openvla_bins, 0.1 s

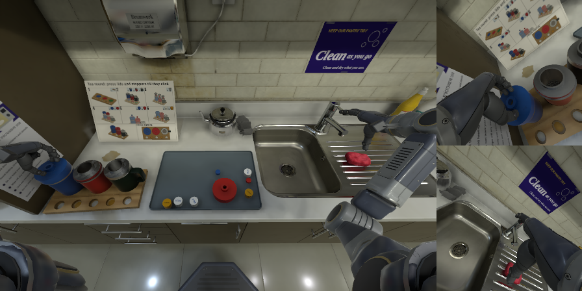R 484 -41 603, 0 49 87, -1 -87 49, 96, tips -12 -11 117, 26 138 102, 4 140 113, -16 134 108, -36 121 88. L -600 70 582, 0 66 75, 0 75 -66, 43, tips 14 -17 124, 25 -75 126, 6 -75 125, -10 -41 59, -22 -40 53. Base. Head 0 49. Camera 650, 0 -66 -75

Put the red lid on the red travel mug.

128 128 128 128 128 128 255 128 128 128 128 128 128 128 128 128 128 128 128 128 128 128 144 127 127 128 128 128 124 128 128 128 128 128 128 128 128 128 128 128 128 128 129 128 128 128 128 128 128
